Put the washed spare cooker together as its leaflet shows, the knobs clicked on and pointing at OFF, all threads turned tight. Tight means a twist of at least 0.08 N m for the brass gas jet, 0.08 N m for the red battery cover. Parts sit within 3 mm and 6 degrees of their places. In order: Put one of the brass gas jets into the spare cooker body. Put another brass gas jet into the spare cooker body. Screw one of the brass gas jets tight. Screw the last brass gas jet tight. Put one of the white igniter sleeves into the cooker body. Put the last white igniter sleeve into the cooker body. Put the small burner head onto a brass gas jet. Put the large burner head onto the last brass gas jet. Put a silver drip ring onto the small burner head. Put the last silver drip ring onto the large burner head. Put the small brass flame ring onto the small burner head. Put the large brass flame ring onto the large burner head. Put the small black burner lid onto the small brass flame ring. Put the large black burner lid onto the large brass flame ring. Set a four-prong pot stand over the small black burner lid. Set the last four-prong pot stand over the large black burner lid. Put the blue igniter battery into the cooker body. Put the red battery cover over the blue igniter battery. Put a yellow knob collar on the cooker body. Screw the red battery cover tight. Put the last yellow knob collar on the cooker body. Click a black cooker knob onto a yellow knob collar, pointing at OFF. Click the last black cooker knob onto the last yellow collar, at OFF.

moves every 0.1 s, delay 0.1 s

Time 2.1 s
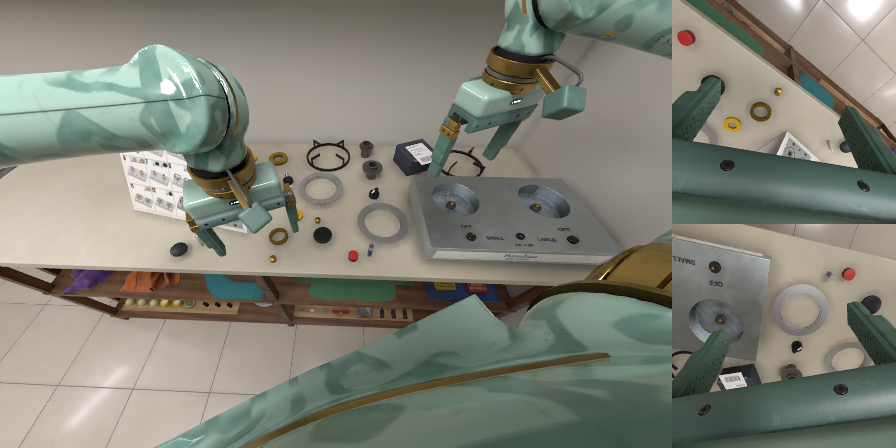C553 R554561329501600500407501463110e617518296 L465578302500600500407500463110e399520273

hold
R500499499 L500499499
Re500503500 Le500501500
Re499507501 Le500502500
R500499500e498509501 L500499500e500503501
Re498510501 Le500504501
Re498511502 L500499500e500505501
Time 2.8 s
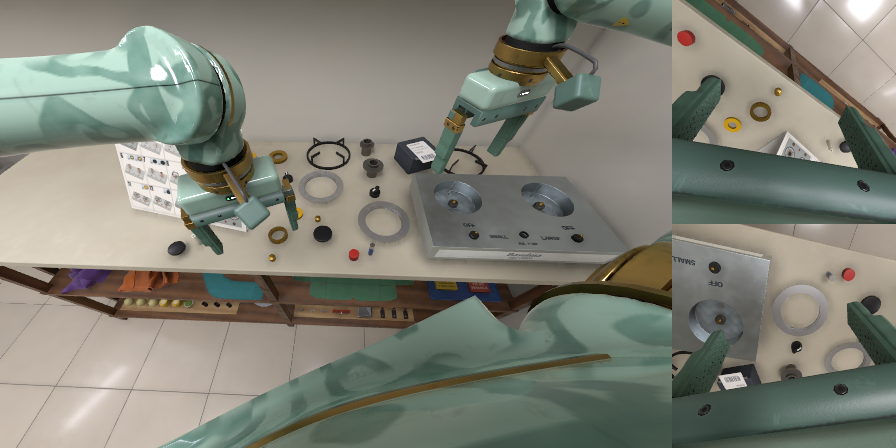C553 R554558328500600500407501463110e617517296 L465574301500600500407500463110e399517273

Re498510502 Le500505501
Re498509502 L500500499e500504500
R500501500e498506500 L500501499e500504500
Re499502499
hold
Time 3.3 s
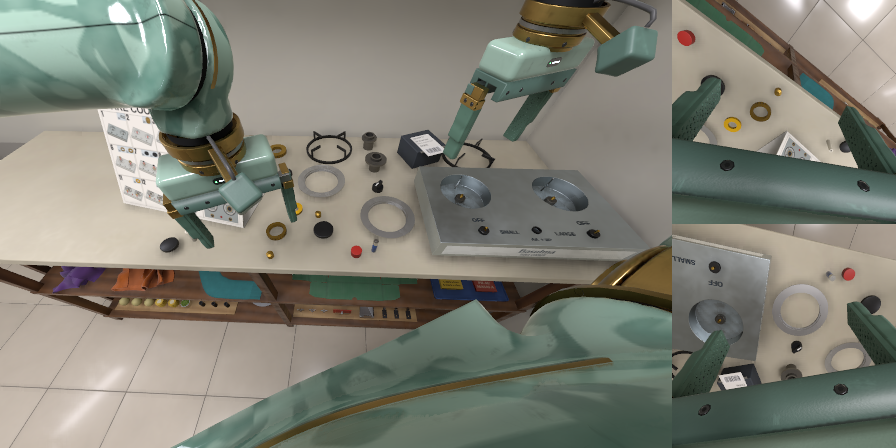C553 R555549326500600501407501463110e617514294 L466565299500600501407500463110e400511271

hold
hold
hold
hold
L500500501
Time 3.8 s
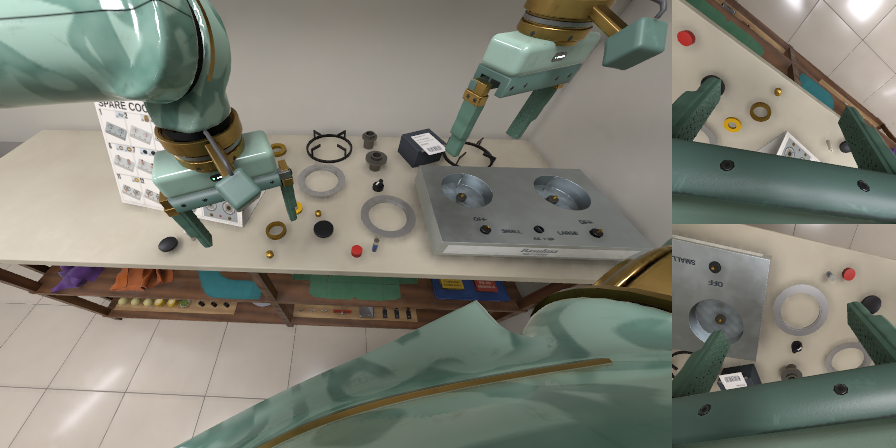C553 R555548326500600500407501463110e617513294 L466565298500600500407500463110e400511270

L502500503501500499500
L504499508504500498500
L506499515506499497500e501498500
L508498522508499495500e501498500
L510496528511500494500e501498500
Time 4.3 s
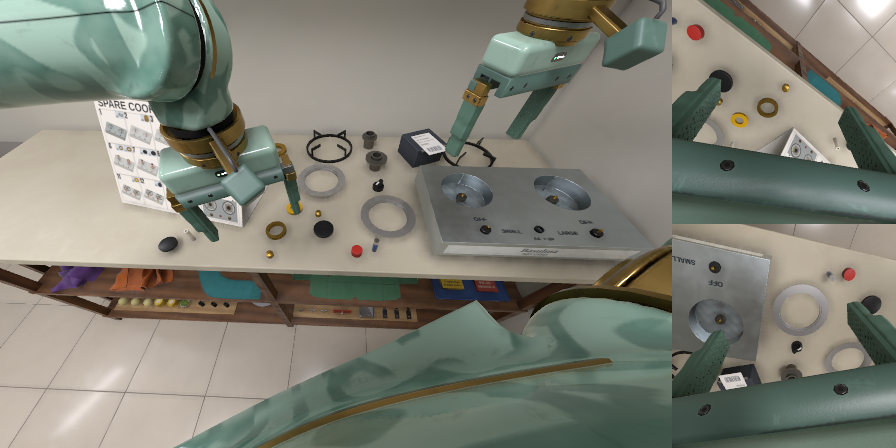C553 R555548326500600500407501463110e617513294 L468565302503600505407504463110e401511271

L511494534513501493500e501498500
L512491540516501492500e501498500
L513486547520502491500e500500500
L513481552523504491500e500500500
L513475556526506492500e503498501
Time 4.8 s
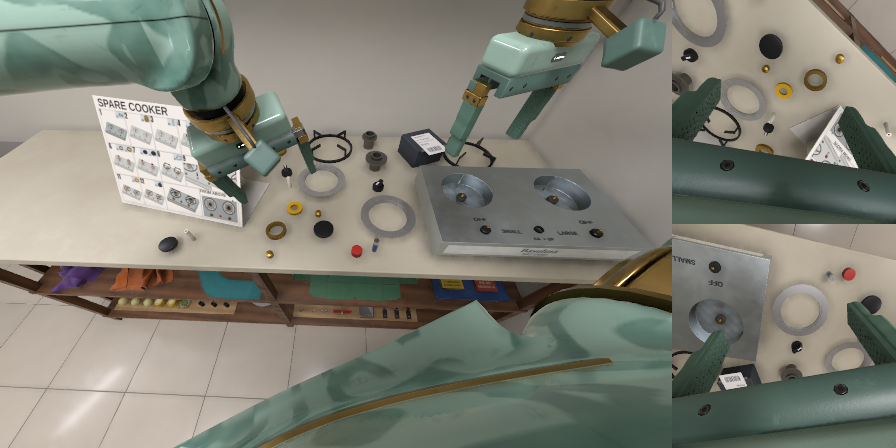C553 R555549326501600500407501463110e617513294 L473562319514596526408522467110e402510271

L513468558529508493500e502497500
L512461558533510495500e502497500
L510454556536512498500e502497500
L510447551538515501500e503500502
L511443545539517504500e502500501
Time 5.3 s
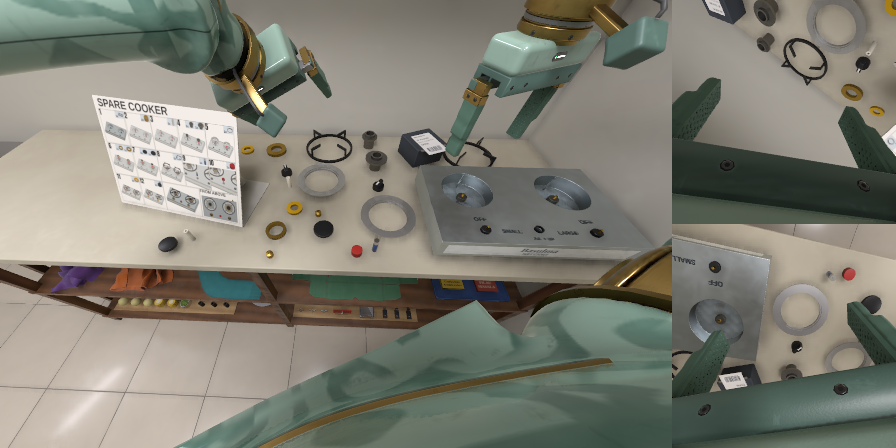C553 R555548326501600500407501463110e617513294 L481543352532565569410542502110e404508272

L512442536540519508500e504497501
L514442525541520512500e504497501
L515446515542521516500e504499502
R500499499 L517453505541522519500e503501502
L518465496539523523500e503503503
